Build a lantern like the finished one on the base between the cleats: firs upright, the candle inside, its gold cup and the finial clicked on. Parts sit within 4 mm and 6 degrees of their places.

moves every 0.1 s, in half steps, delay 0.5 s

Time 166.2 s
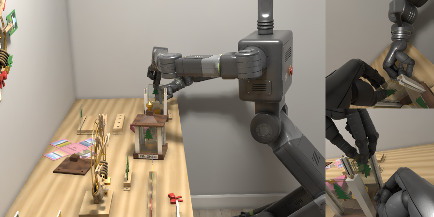C518 R496671790483560422402484510000t521544580i517547624m506543574r490540566l478539560e601627809 L490647785480598506503507400001t515461626i525446626m506445626r490460566l479461559e511597681

Lr500500497l501500497
Ll500500498
L503496496500500500500r500500497l500500498
R501498494 L501498496
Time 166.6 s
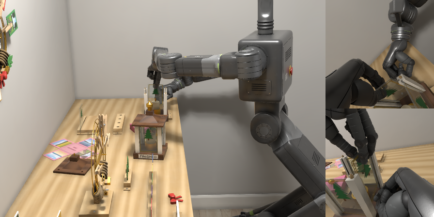C518 R496671790483560422402484510000t521544580i517547624m506543574r490540566l478539560e601627809 L490647785480598506503507400000t515459625i524447626m507446625r490460564l479461558e511597681

R502498492 L501500496r499500497l500499498
R502498492
R502496492 L501502494
R502498490 Lm496514492r500499499l500499499
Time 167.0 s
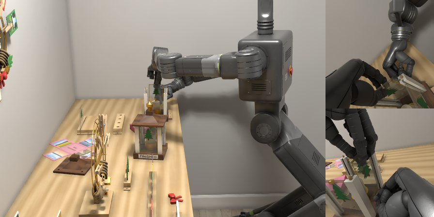C518 R496671790483560422402484510000t521544580i517547624m506543574r490540566l478539560e600627809 L490647785480598506504507400000t517459625i529448625m509447625r491460561l479461554e511597681

R502498490
R500498488
R501500486 L501502494t504465481i491517492r500499499l500499499
R501500484i500501500
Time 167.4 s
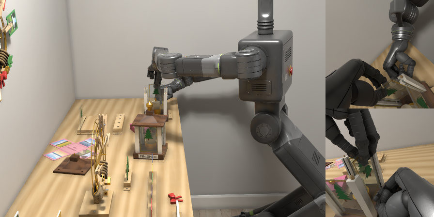C518 R496671789483560422402484510000t521544580i517547624m506543574r490540566l478539560e601627809 L490647785480598506504507400000t517459625i529448625m509447625r490460558l479460552e511597681

R502500482 Li492518491m503515491r500499499
R500500480i500502501
R500500478i500501501
hold
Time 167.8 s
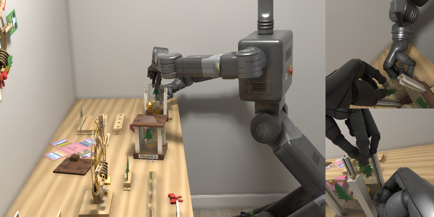C518 R496671789482560422402484510000t521544580i517547624m506543574r490540566l478539560e601627809 L490648785480598506504507400000t516459625i528448625m502447625r490459557l478459552e511598681

Ri500502501
Ri500501500
Lt503466481i492519490m499514492r500499500
Ri500502501
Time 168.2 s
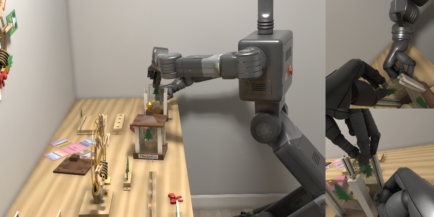C518 R496671789481560422402484511000t521544580i517547624m506543574r490540566l478539560e602627809 L490648785480598506503507400000t516458625i526447626m505446625r490458556l478458551e511598680

R501500476i499503501
R501502474i499504501 L501504496
R500502471i500503501
R500502469 L501504494
